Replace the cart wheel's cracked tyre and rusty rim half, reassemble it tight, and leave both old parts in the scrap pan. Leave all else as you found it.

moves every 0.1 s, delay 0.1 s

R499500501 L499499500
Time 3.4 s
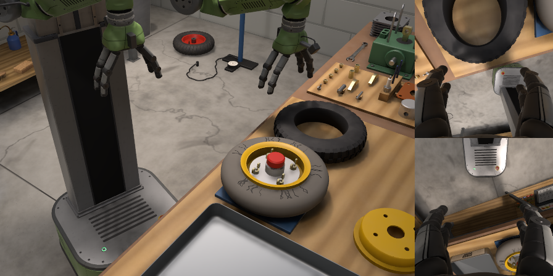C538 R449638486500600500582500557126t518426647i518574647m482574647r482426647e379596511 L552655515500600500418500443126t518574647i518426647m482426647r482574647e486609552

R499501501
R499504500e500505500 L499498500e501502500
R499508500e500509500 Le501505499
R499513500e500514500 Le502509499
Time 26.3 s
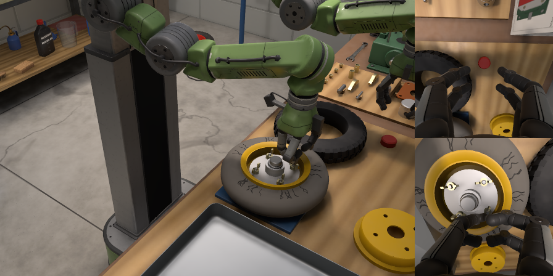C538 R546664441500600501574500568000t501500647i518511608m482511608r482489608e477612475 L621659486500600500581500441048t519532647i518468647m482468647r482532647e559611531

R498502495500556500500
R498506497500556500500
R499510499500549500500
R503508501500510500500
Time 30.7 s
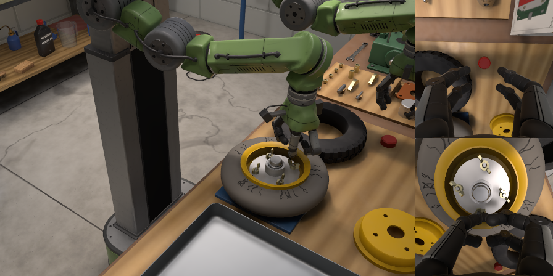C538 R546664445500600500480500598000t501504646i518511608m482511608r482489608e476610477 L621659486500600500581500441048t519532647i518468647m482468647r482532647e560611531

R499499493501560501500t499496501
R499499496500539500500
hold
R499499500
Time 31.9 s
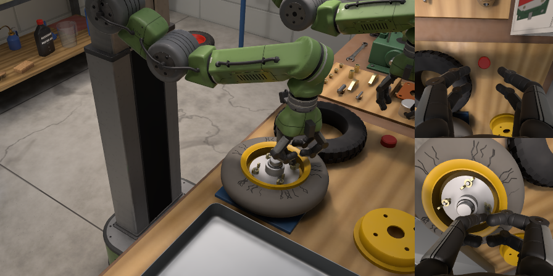C538 R545665439500600500598500520000t500500647i518511608m482511608r482489608e478616474 L621659486500600500581500441048t519532647i518468647m482468647r482532647e560611531

R503508500500514500500
R508503500500468500500
R509500503500442500500
R508499505500437499500e506488499 Le501499499
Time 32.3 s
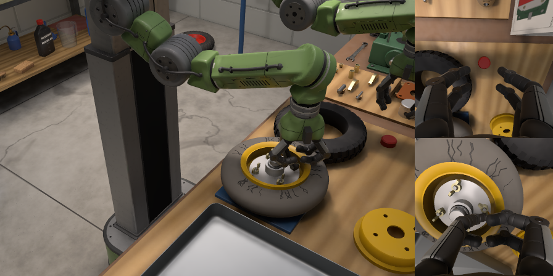C538 R547668439500600500598500518000t500500647i518511608m482511608r482489608e479619474 L621659486500600500581500441048t519532647i518468647m482468647r482532647e560611531

R506499508500436499500
R503499510500436500500
R500500512500436500500
R498500512500437500500t501504499
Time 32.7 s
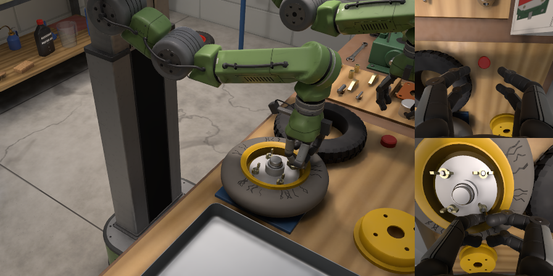C538 R550667441500600500547500588000t499497648i518511608m482511608r482489608e480614474 L621659485500600500580500441048t519532647i518468647m482468647r482532647e560611531

R495500511500436500500
R492500509501436500500t501505498
R489500507501437500500
R488499504500445500500t502506498e492491503 Le501499499
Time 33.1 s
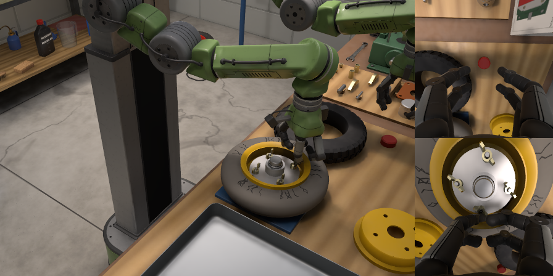C538 R549667445500600500461500592000t499498648i518511608m482511608r482489608e478612476 L621659486500600500581500441048t519532647i518468647m482468647r482532647e560611531

R491494502500486500500e495493502
R494488500500532500500t502506498
R496489497500558500500
R497494494500564501500
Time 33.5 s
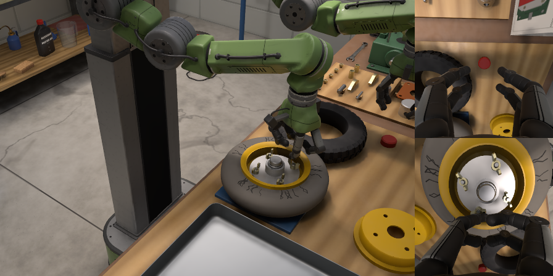C538 R546664445500600500459500591000t501503646i518511608m482511608r482489608e476610477 L621659486500600500580500441048t519532647i518468647m482468647r482532647e560611531

R499498492500564501500t499498501
R499499492500564500500t499496501
R498500493500564500500
R497500493500563500500
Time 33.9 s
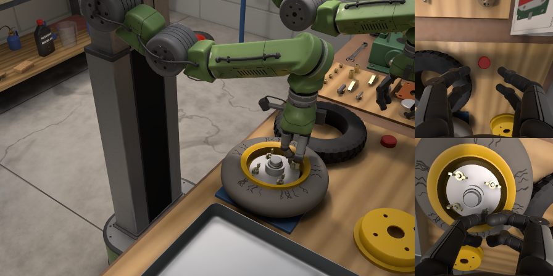C538 R546664442500600500546500589000t501501646i518511608m482511608r482489608e477613475 L621659485500600500580500441048t519532647i518468647m482468647r482532647e560611531

R498500492500564500500
R498502493500564500500
R498507496500564500500e503507497
R499511499500555500500
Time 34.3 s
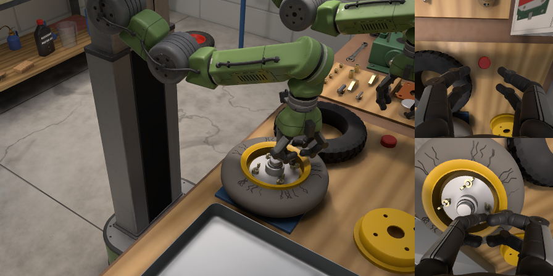C538 R545665439500600500600500509000t500500646i518511608m482511608r482489608e478618474 L621659486500600500581500441048t519532647i518468647m482468647r482532647e560611531

R503509500500514500500
R508503501500468500500
R509500503500442500500
R508499505500436499500
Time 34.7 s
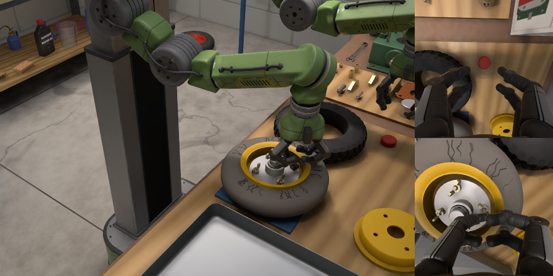C538 R548668439499600500598501517000t500499647i518511608m482511608r482489608e479618473 L621659486500600500581500441048t519532647i518468647m482468647r482532647e560611531

R506499508500436499500t500502500
R504499510500436499500
R500499511500436500500t500504499
R497500512500437500500t501505499
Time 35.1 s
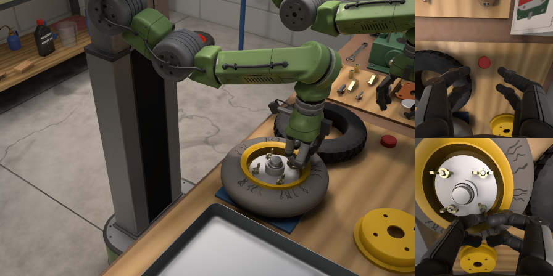C538 R550667441500600500547500588000t499497648i518511608m482511608r482489608e480615474 L621659485500600500580500441048t519532647i518468647m482468647r482532647e560611531

R495500511500437500500t501506498
R492500510500437500500e493490504 Le501498499
R489500507501436500500t502506498
R488499505501444500500t502506498
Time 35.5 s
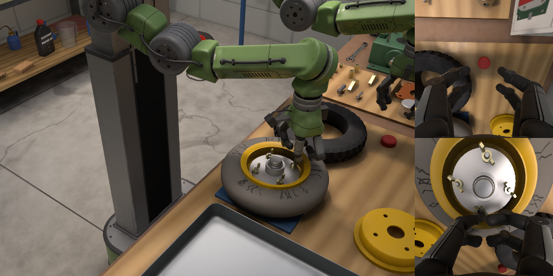C538 R549667445500600500461500592000t499498648i518511608m482511608r482489608e478612476 L621659486500600500581500441048t519532647i518468647m482468647r482532647e560611531

R491494502500486500500t502507497
R495489500500532501500
R497489497500558501500
R498494494500564500500t501501500
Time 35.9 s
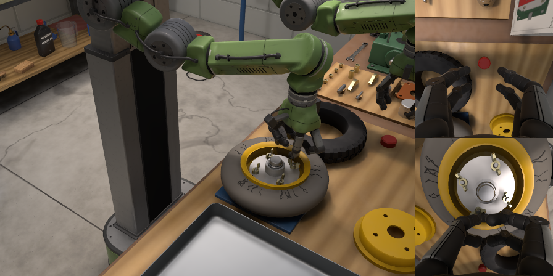C538 R546664445500600500459500591000t501504645i518511608m482511608r482489608e476611477 L621659486500600500581500441048t519532647i518468647m482468647r482532647e560611531

R498498492500564500500t499497501
R498499492500564500500t499496502
R498499492500564501500
R498499493500563501500
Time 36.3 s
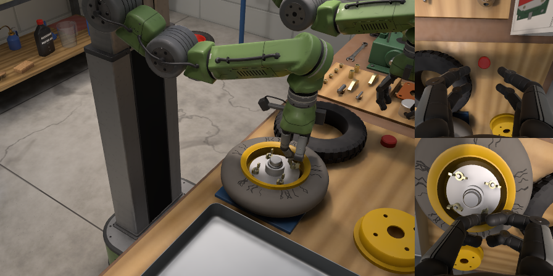C538 R546664442500600500546500589000t500501646i518511608m482511608r482489608e477614475 L621659485500600500580500441048t519532647i518468647m482468647r482532647e560611531

R498500493500563500500t500499500e504505496
R497502493500563500500
R498507496500564500500
R499512499500556500500
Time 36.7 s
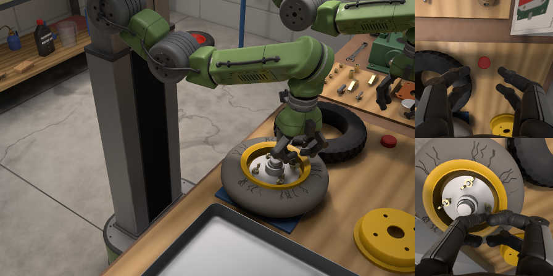C538 R545664439500600500598500520000t500500647i518511608m482511608r482489608e478617474 L621659486500600500580500441048t519532647i518468647m482468647r482532647e560611531

R503509500500514500500
R508503501500468500500
R509499503500442499500
R507499505500436499500
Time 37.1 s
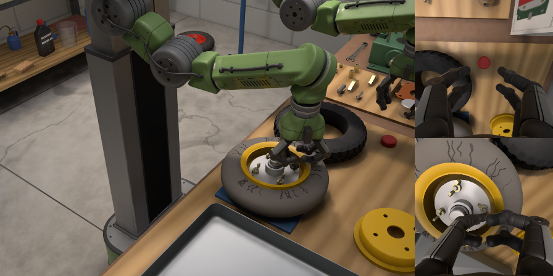C538 R548667439499600500598501517000t500499647i518511608m482511608r482489608e480619473 L621659485500600500581500441048t519532647i518468647m482468647r482532647e560611531

R505499508500436499500
R504500510500436500500t500503499
R501500511500436500500t501504499e499490503 Le500499499
R498499512500436500500t501505499e496491504
